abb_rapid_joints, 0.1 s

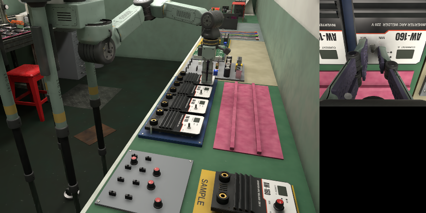R joints -80 109 88 110 71 86 -29, 646 181 854, 0 0 -100, 1 100 0, 17. Torso joints 580. Base. Camera 735 -927 1264, -24 86 -45, 96 26 0
MoveAbsJ [-80.3,109.3,88.0,110.3,71.2,85.5,-29.0], vmax, fine, tool0;
g_MoveTo 16.9;
Set_torso [579.6];
Set_base [0.0,0.0,0.0];

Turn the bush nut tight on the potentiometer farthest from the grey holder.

MoveAbsJ [-80.6,109.6,88.2,110.2,70.9,85.1,-58.4], vmax, fine, tool0;
